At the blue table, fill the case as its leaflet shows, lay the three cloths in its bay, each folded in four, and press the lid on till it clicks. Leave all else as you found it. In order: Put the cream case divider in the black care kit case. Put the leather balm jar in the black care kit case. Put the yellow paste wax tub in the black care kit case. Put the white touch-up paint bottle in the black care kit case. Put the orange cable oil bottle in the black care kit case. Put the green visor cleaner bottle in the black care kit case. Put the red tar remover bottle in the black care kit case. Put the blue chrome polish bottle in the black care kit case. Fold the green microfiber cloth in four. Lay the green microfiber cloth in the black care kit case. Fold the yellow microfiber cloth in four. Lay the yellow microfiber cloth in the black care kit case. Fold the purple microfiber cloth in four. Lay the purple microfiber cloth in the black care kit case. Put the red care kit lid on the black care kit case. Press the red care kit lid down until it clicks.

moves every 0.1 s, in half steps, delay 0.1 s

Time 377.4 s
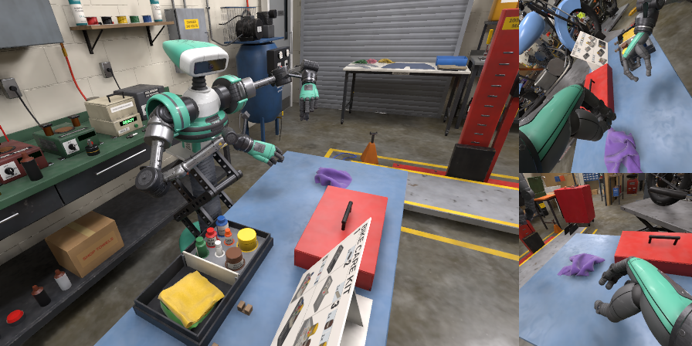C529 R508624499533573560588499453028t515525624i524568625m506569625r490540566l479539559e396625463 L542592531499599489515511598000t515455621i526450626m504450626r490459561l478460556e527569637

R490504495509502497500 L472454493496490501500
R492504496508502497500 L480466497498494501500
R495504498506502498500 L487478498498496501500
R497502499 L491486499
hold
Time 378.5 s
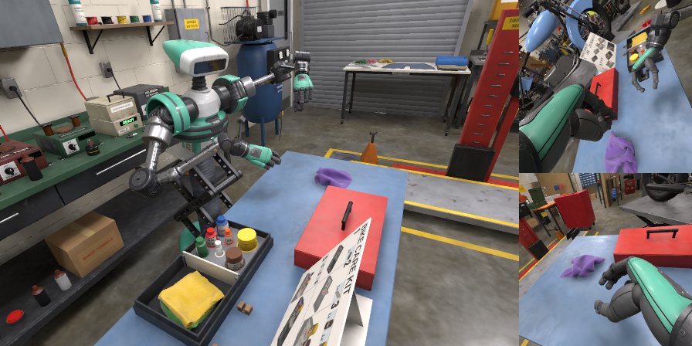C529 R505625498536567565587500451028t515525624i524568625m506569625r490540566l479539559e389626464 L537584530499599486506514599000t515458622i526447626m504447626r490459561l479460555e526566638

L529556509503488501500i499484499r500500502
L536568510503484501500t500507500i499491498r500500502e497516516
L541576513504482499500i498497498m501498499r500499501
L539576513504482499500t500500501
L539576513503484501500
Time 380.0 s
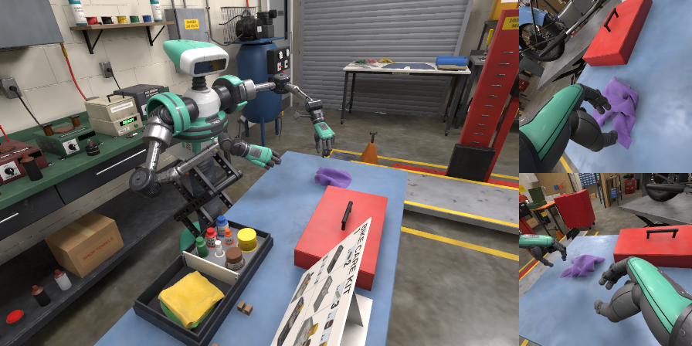C529 R505625498536567565587500451028t515525624i524568625m506569625r490540566l479539559e389626464 L566642540501600495463505593038t515480624i524427626m507427625r490460566l478461559e527581642

L510556505e505512490
L505550502e504508488
L504540501
L502532499
L501530502
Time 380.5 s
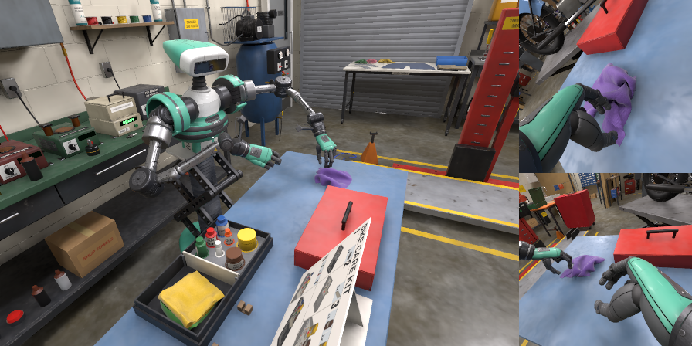C529 R506625498537567565587500451028t515525624i524568625m506569625r490540566l479539559e389626464 L569656540502600496460504592038t515480624i524427626m507427625r490460566l478461559e528584639

L503520501
L500514500
L500506500
hold
hold
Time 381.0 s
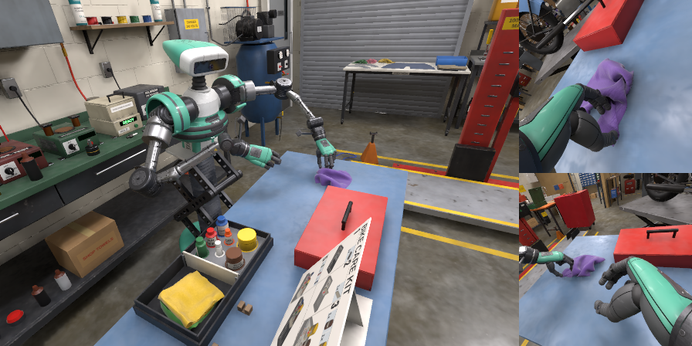C529 R505625498536567565587500451028t515525624i524568625m506569625r490540566l479539559e389626464 L569661540502600496460505592038t515480624i524427625m507427625r490460566l478461559e528586638

hold
L498504501497500499500t500496500i500505500m500505500
L499506503495500498500
L499506503496500499500t500496500i500505500m500505500
Lt500496500i500506500m500505500
Lt500496500i500506500m500505500
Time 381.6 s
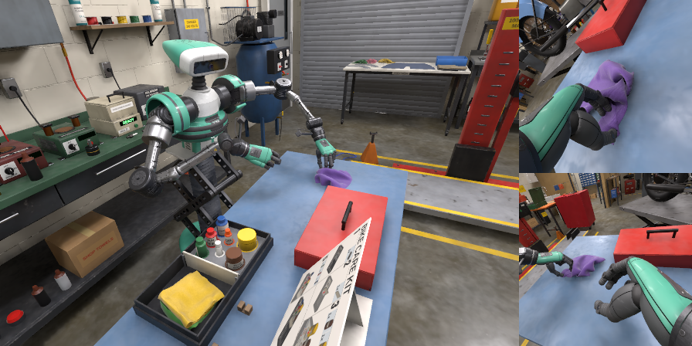C529 R505625498536567565587500451028t515525624i524568625m506569625r490540566l479539559e389626464 L569661540503600493461508592031t515477624i524431626m507431625r490460566l478461559e528587639

Lt500496500i500506500m500505500
Lt500496500i500507500m500506500
Lt500496500i500507500m500506500
Lt500496500i500507499m500506500
Lt500495500i500508499m500506500
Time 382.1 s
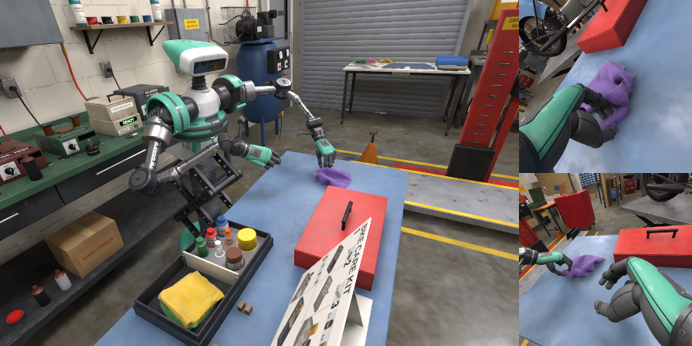C529 R505625498536567565587500451028t515525624i524568625m506569625r490540566l479539559e389626464 L569661540503600492460509591018t515472624i524438626m507439626r490460566l478461559e528587639

Lt500495500i499508499m500506500
Lt500495500m500506500
Lt500494500i499507500m499507500
Lt500494499i500507499m499507499
Lt500493499i500508498m499508498
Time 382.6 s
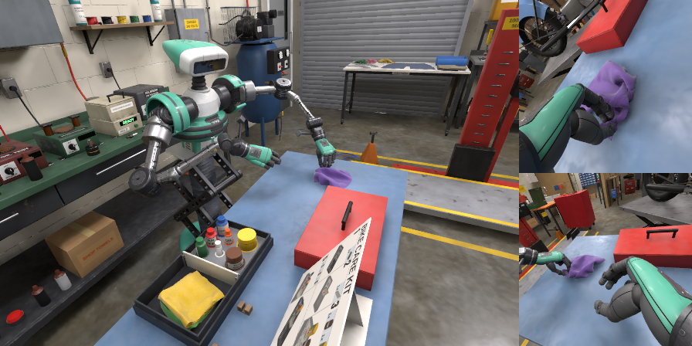C529 R505625498536567565587500451028t515525624i524568625m506569625r490540566l479539559e389626464 L569661540503600492460509591007t515468625i524445626m507446627r490460566l478461559e528587639

Lt501491498i499506498m500506497
Lt502480493i497510496m499511494r500500498l501499498
Lt503470488i495514494m498515491r500500497
Lt503468486i495515493m498516490l501499497
Lr500500497
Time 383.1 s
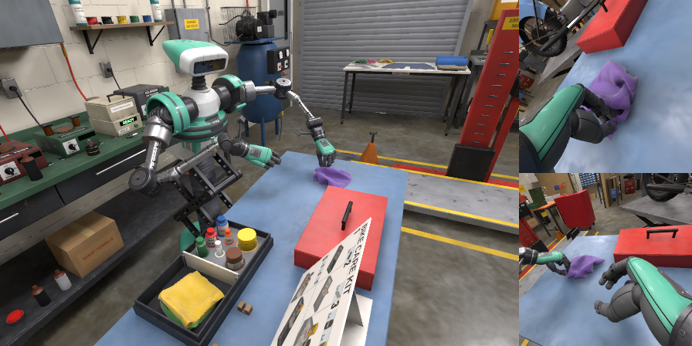C529 R505625498536567565587500451028t515525624i524568625m506569625r490540566l479539559e389626464 L569661540503600492460509591002t516466625i524449626m507448627r490460564l479460558e528587639

Li495515493r500500497l500500498
L499504503m498516491l500500498
L498496501r500500497l500500498
L497482499t503468486i493512495l500499498
L496468495r500499497l500499498
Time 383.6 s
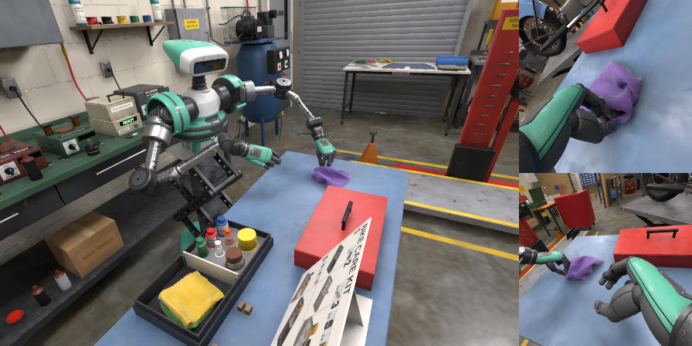C529 R505625498536567565587500451028t515525624i524568625m506569625r490540566l479539559e389626464 L569660540503600493460508592001t516466625i527451625m506449626r491460560l479460554e528587639

L495454493502502499500l500499498
L493442492t503467486i492513494m499517491r499499498l500499498
L490434491500502500500r499499498
L490430491500504500500i493514494e499474503
L488428490r500499499
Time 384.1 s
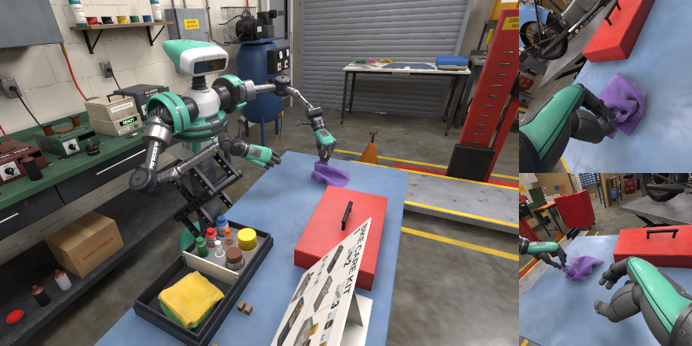C529 R505625498536567565587500451028t515525624i524568625m506569625r490540566l479539559e389626464 L567646538503600493462508592001t515466625i524450626m505450626r490458557l478458551e527583641

L485428488501502502500t504467486i496517493r500499499
L481430490501504502500m499515491
L476432492500506500500
L472434493497506499500r500499500
L469434492497506499500e495478508
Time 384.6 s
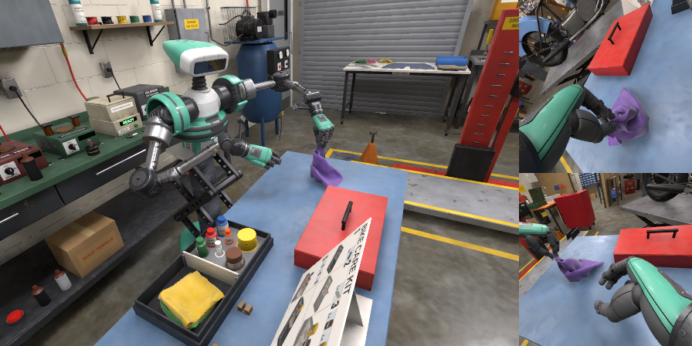C529 R505625498536567565587500451028t515525624i524568625m506569625r490540566l479539559e389626464 L562627536503600493466508594001t517466625i524450626m507451626r490457556l478458551e527577641

L465436492498506501500e496476501
L461436491498508501500
L461436493497508499500
L461438493497508499500
L463438492498506501500
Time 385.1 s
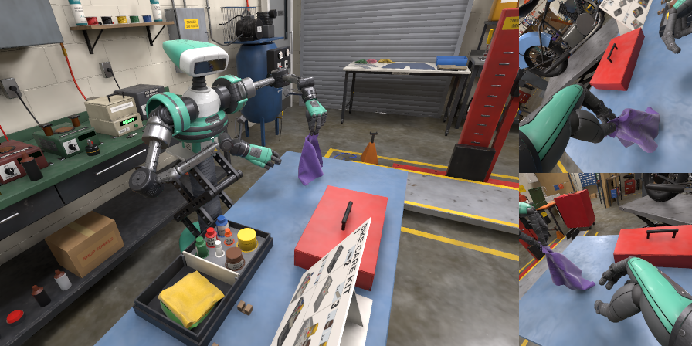C529 R505625498536567565587500451028t515525624i524568625m506569625r490540566l479539559e389626464 L553610533503599490472510595001t517466625i524450626m507451626r490457556l478458551e525572643

L462438490498506501500
L461436493498508501500
L461436493498508501500e495474498
L464440494497506499500
L466446493497506499500
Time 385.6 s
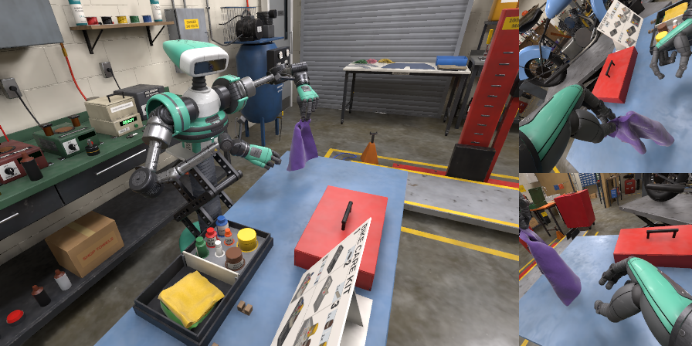C529 R505625498536567565587500451028t515525624i524568625m506569625r490540566l479539559e389626464 L543593531503599488478512597001t517466625i524450626m507451626r490457556l478458551e525567642

L472454493498506501500
L479462495498504501500
L484472497500504500500
L487482498
L493490498
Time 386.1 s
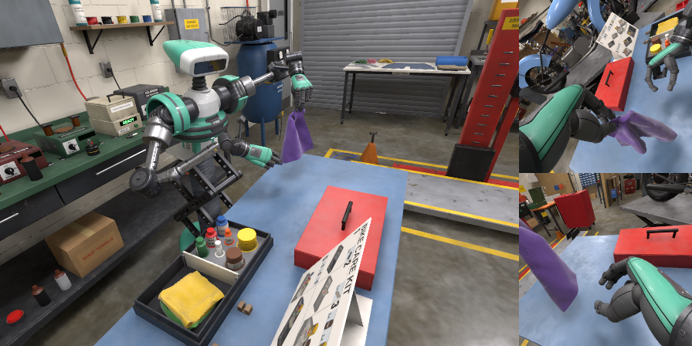C529 R505625498536567565587500451028t515525624i524568625m506569625r490540566l479539559e389626464 L536583530502599487482513597001t517466625i524450626m507451626r490457556l478458551e524563640

hold
hold
hold
hold
hold
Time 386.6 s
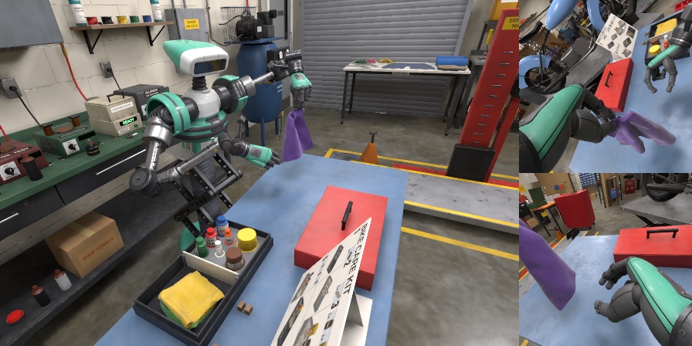C529 R505625498536567565587500451028t515525624i524568625m506569625r490540566l479539559e389626464 L536582530502599487482513597001t517466625i524450626m507451626r490457556l478458551e524563640

hold
hold
hold
hold
hold
